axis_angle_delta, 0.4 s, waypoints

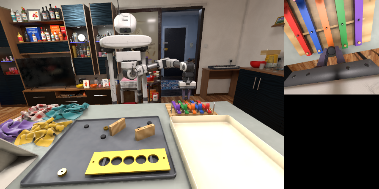R 533 362 68, 1 -1 -100, -25 -97 0, 24. Base. Camera 1324 -145 411, -92 21 -33, 23 97 -4

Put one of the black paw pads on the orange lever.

position: 0.0 -0.1 -0.4; rotation: -0.86 0.28 -0.42 0.1; gripper: 0.0
